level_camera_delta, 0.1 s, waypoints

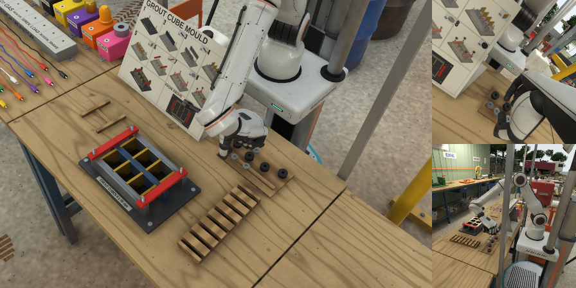R 129 948 781, 0 100 1, 67 -1 74, 18, tips 24 37 155, 24 93 156, 9 61 105, -14 57 94, -30 55 85. Base. Camera 1011, 6 77 64, 100 -7 0

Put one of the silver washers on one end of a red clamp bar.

R502522501499502499498t501502500i500501500m500501500r499500500l501500500 B500500500
